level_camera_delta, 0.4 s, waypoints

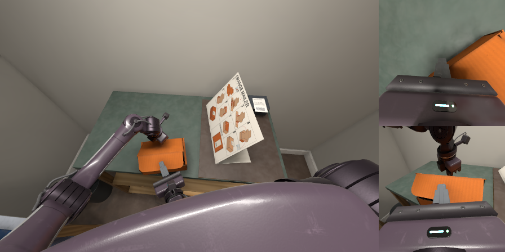R -117 621 213, -43 21 88, 90 0 44, 0. L -160 701 394, -3 95 30, 78 21 -59, 0. Base. Head -16 56. Camera 781, 0 83 56, 100 0 0

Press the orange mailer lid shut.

R499526514500500500501 L500499499507500501500 B500500500
